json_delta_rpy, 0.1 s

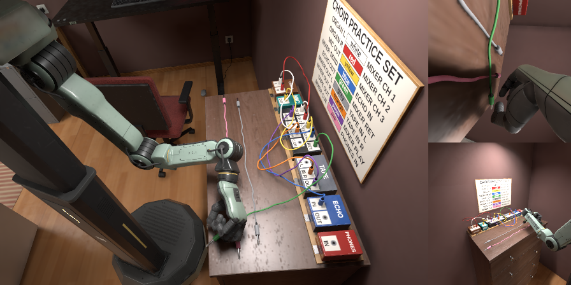R -86 -525 28, -73 40 -56, -49 -87 2, 5, tips 22 39 128, 24 73 130, 8 52 89, -13 48 79. Base. Camera -319 -712 797, 57 32 -76, 36 -92 -12

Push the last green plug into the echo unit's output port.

{"arm": {"position": {"x": -0.3, "y": 0.3, "z": -4.9}, "thumb": {"thumb_x": 0.9, "thumb_y": 2.6, "thumb_z": -1.0}, "index": {"index_x": 0.7, "index_y": -2.9, "index_z": -1.0}, "middle": {"middle_x": 0.4, "middle_y": 0.0, "middle_z": -1.3}, "ring": {"ring_x": 0.0, "ring_y": 0.0, "ring_z": -1.1}}}
